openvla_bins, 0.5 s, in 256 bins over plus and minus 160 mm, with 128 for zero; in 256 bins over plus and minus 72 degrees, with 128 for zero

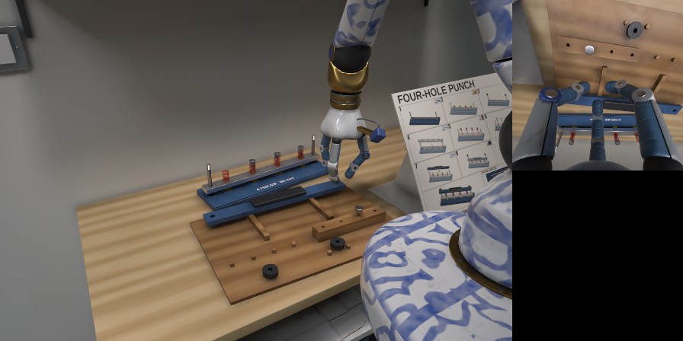R 178 4 799, 2 89 46, -100 4 -3, 27, tips 0 -22 147, 19 11 147, -18 11 146. Base. Camera 488, -4 -90 -44

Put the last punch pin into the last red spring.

158 160 115 128 128 128 49 128 128 128 128 128 128 128 128 128 128 128 128
